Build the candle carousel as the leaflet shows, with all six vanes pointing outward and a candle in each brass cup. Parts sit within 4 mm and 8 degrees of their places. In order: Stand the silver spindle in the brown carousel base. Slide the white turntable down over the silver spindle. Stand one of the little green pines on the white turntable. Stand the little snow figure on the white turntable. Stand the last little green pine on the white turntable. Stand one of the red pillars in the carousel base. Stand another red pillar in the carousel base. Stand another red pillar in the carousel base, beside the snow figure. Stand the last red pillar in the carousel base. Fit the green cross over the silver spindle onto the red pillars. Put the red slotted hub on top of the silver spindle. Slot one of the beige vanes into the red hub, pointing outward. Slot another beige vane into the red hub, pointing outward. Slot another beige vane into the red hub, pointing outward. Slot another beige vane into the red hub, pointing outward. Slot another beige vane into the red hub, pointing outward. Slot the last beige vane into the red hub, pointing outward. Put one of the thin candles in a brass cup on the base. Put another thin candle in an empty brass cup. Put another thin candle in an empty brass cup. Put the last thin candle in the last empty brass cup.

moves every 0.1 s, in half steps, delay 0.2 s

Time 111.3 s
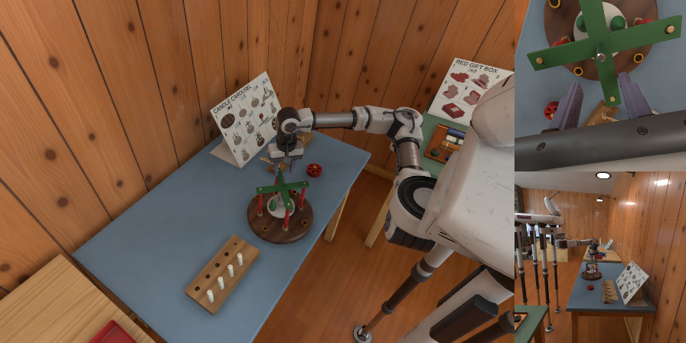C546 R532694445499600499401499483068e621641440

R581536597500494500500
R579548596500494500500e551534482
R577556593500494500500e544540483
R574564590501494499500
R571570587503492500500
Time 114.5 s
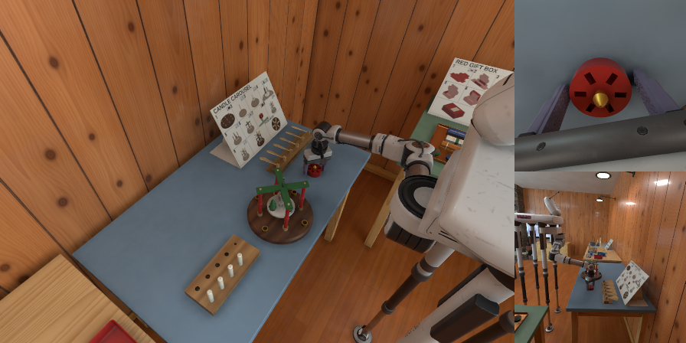C546 R570746491499600500404499473067e636668433

R500496500
R500478500
R500458500e510484499
R501448501e508482500
R500454500
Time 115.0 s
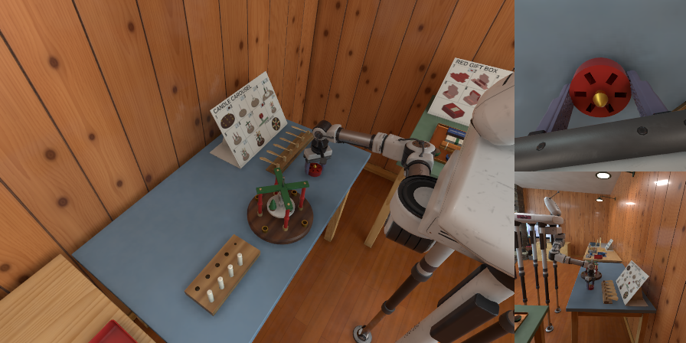C546 R570742491499600500404499473066e637666433

R500472500
R500488500
hold
hold
hold
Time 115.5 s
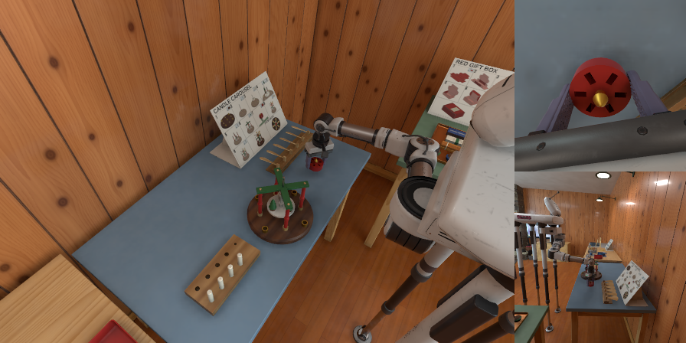C546 R570735491499600500404499473066e638664433

R490482487
R481460471
R467434454500502500500
R461420444500504500500
R452410435500504500500
R448408428499504501500
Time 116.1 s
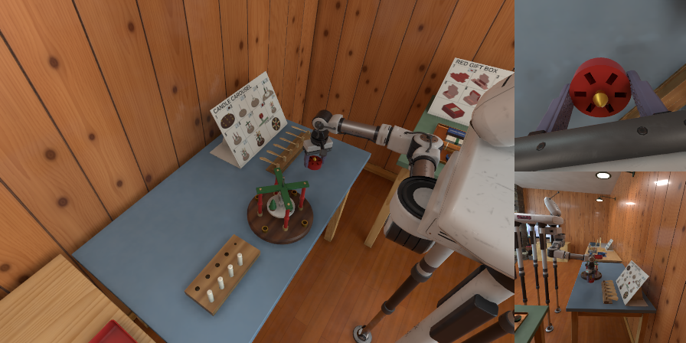C546 R563722481499600500403499475066e639658433

R446408422499506501500
R444410421499506499500
R442412418499506499500
R439416415497506500500
R436424409499506501500e461462514
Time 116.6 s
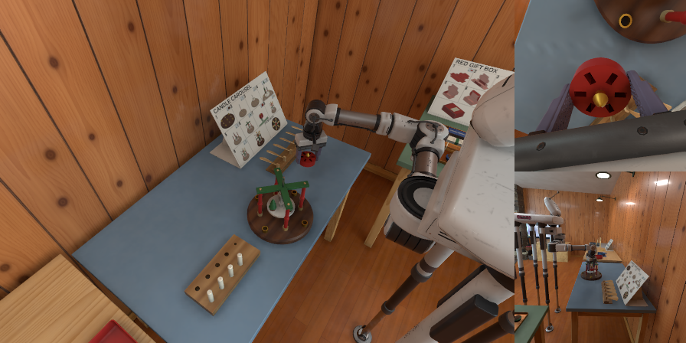C546 R551702464500600500402500479066e637647434

R435430408500506500500e453466517
R433442406500506500500
R436452409
R444470418497502500500
R451482431499502501500
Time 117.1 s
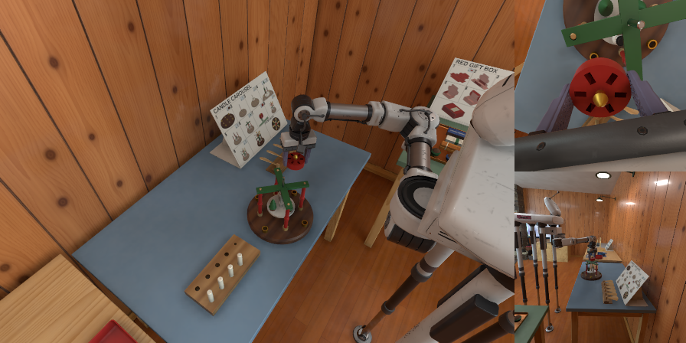C546 R534684439499600500401500484066e625637438

R465500451
R477510467500502500500
R489512486
R495504494
R500500500
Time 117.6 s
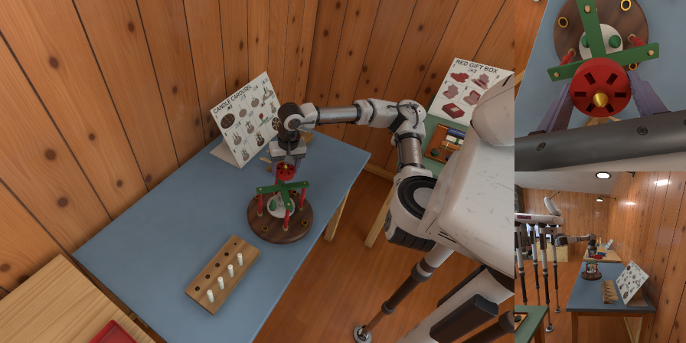C546 R527685430500600500401500485066e616635440

hold
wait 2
R500510500
R501518501
R501520501
R501516501
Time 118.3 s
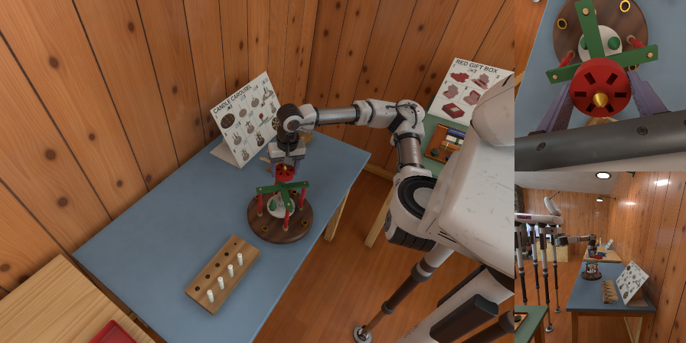C546 R527686429500600500401500485066e617636440

R500516500
R500520500
R500520500
R500520500
R500512500
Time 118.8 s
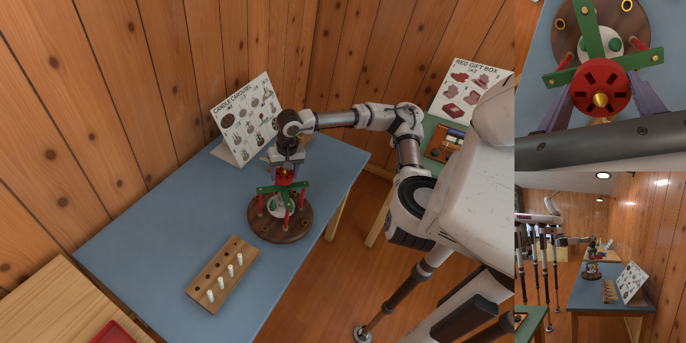C546 R527691430500600500401500485066e617638441

hold
hold
R500500500500500500518
hold
hold
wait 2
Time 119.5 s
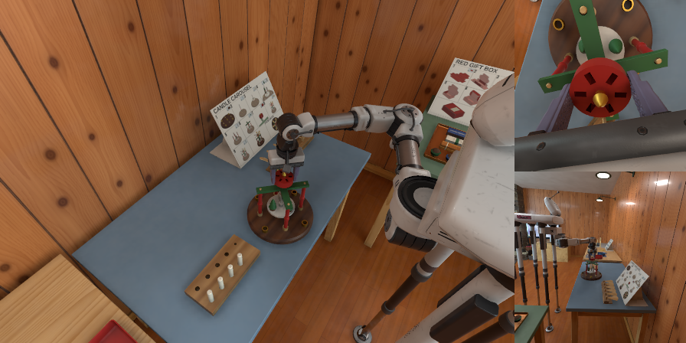C546 R527693430500600500401500485076e617639441

hold
R500496500
R500476500
R500452503500500500460
R504442513500504500460
R509450530497512500460
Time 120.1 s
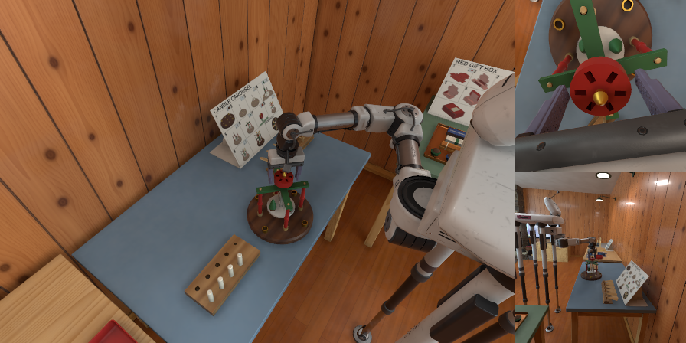C546 R527690430500600500401500485084e617637441

R518484566494532500500e520502495
R525518600494550500500e527520497
R532542621493568501460
R533548625491580503470
R532552624491592503500
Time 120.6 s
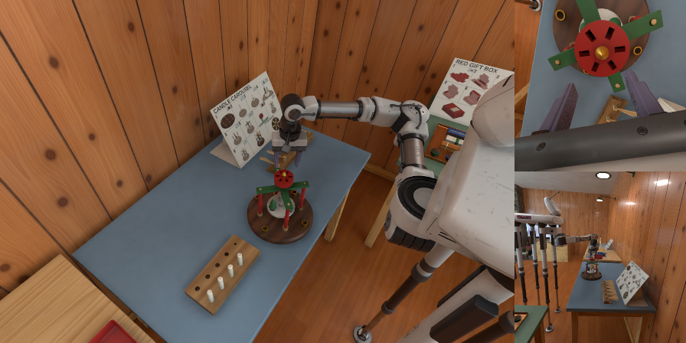C546 R531685445499600496401499510047e622637439

R530554625491598505500
R528554625493602507500
R527554625494604508500
R528554625495604510500
R529556627498604510500
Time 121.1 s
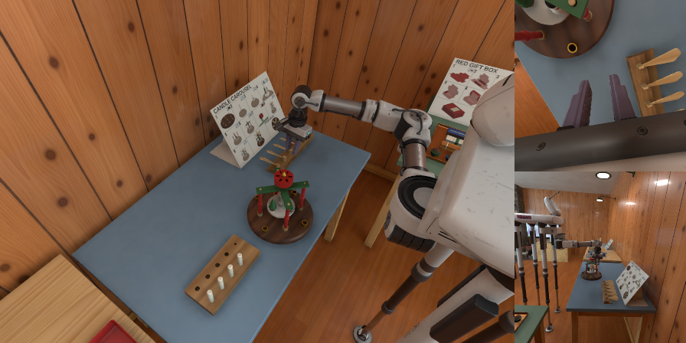C546 R539698476490599491439501579024e625644439

R530558628500602511500e491540505
R530560628503596511500e483540505
R529560627504588510500e471536508
R526558621505576509500e457532510
R524556604505560506500
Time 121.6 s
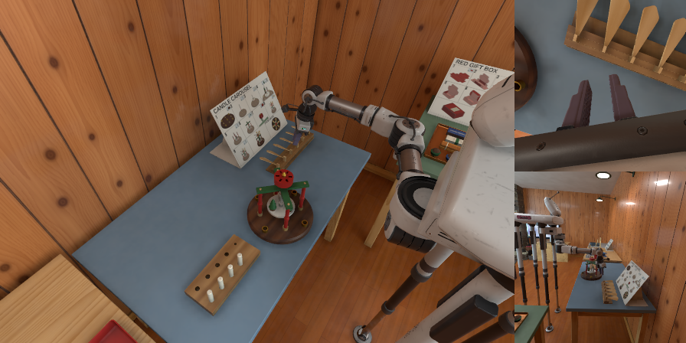C546 R548714510478597505527502596024e621653441

R520550583504544504500
R513548551504526502500
R503538527503512500500
R500524508503504500500
hold
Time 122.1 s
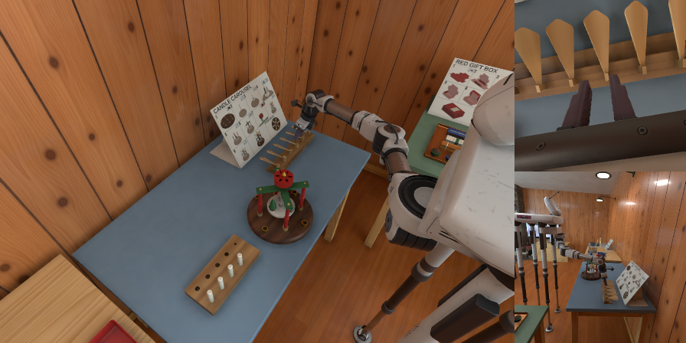C546 R552726527478597514558501582024e611660442

hold
hold
hold
R497516503
R497534503
R496542501
